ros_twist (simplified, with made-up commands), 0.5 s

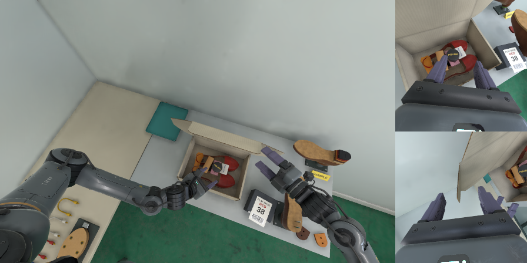R 456 -141 1177, 55 78 -29, -33 -12 -94, 74. L 360 20 998, 64 -43 -64, -55 -83 0, 61. Base. Head 20 66. Camera 216 20 1791, 38 14 -91, 34 -94 0

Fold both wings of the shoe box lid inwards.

right_twist: {linear: {x: -0.010, y: -0.027, z: 0.001}, angular: {x: -0.71, y: -0.76, z: 0.63}}
right_gripper: {position: 0.074}
left_twist: {linear: {x: 0.051, y: 0.078, z: 0.062}, angular: {x: 0.04, y: 0.02, z: -0.13}}
left_gripper: {position: 0.064}
cmd_vel: {linear: {x: 0.000, y: 0.000}, angular: {z: 0.000}}
head: {pan: 0.00, tilt: 0.00}
